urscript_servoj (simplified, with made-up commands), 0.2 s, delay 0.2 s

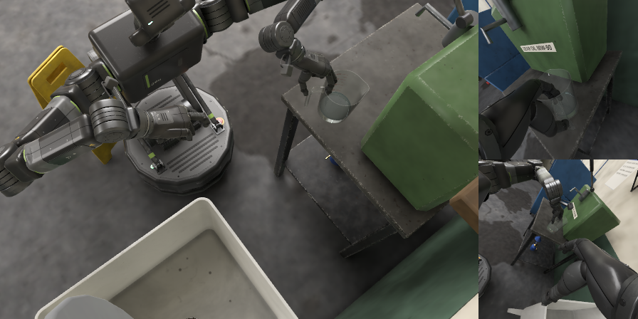R joints 141 52 -82 110 131 -70 -6, 393 -93 1078, 4 13 -99, 26 96 13, 96, tips 15 -12 123, 23 106 124, 6 106 125, -10 40 66, -21 39 60. L joints 139 66 -99 134 -111 107 -62, 464 311 945, 29 -5 -96, -57 -81 -13, 41, tips 15 -17 124, 24 -74 125, 7 -74 126, -10 -42 56, -22 -41 51. Torso joints 127. Camera 811 -218 1978, -28 20 -94, 60 80 -1
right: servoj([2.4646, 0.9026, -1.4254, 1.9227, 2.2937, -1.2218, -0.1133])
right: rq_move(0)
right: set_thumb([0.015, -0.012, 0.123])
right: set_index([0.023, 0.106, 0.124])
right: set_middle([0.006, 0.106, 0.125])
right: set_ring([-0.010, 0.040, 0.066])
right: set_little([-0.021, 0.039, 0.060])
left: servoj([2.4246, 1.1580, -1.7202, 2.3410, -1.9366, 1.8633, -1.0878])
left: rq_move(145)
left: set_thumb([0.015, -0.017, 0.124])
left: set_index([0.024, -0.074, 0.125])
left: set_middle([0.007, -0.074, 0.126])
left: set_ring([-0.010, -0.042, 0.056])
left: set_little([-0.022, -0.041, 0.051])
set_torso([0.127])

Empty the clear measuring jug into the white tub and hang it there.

right: servoj([2.4643, 0.9042, -1.4254, 1.9241, 2.2938, -1.2211, -0.1132])
right: set_middle([0.005, 0.106, 0.125])
left: servoj([2.3780, 1.1273, -1.7345, 2.3825, -1.9656, 1.8629, -1.0073])
left: rq_move(184)
left: set_thumb([0.018, -0.054, 0.113])
left: set_index([0.022, -0.055, 0.120])
left: set_middle([0.006, -0.056, 0.119])
left: set_ring([-0.011, -0.043, 0.056])
left: set_little([-0.021, -0.041, 0.051])
